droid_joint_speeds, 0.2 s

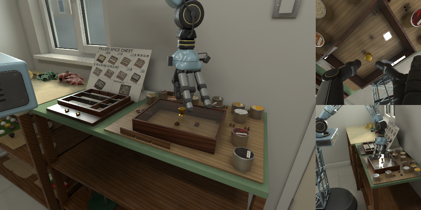R joints -13 42 -30 115 36 34 79, 637 -110 139, -2 0 -100, -50 -86 1, 39, tips 0 -32 176, 30 122 159, 0 30 178, -30 116 164. Torso joints 578. Base. Camera 94 -457 381, 69 60 -40, 65 -76 0

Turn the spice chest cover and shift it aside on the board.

[0.03, 0.05, 0.03, 0.00, 0.06, -0.06, -0.01, 0.74, 0.000, 0.000, 0.000, 0.000, 0.000, 0.000, 0.000, 0.000, 0.000, 0.000, 0.000, 0.000, 0.000, 0.000, 0.000, 0.00]
